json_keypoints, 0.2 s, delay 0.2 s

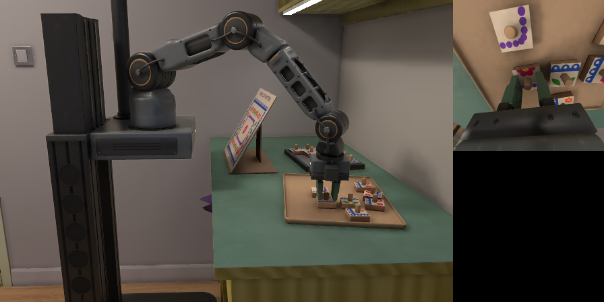R 544 -230 41, 2 10 -99, 99 -13 0, 28. Base. Camera 238 -1207 406, 4 97 -24, 100 -4 0
{"arm": {"points": [542.0, -241.9, 160.6, 520.3, -226.6, 41.2, 567.7, -232.6, 41.4]}, "base": [0.0, 0.0, 0.000]}

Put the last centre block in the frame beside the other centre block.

{"arm": {"points": [542.0, -241.9, 160.8, 534.1, -228.3, 41.4, 554.0, -230.8, 41.4]}}
